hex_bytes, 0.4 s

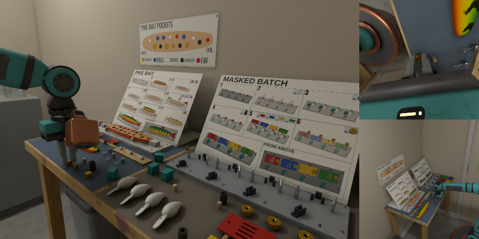R -315 277 564, 0 100 0, 64 0 77, 15. Base. Camera 300, 1 26 97, 100 -3 0

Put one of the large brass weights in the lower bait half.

82C83E6B8800800800FFF800800800
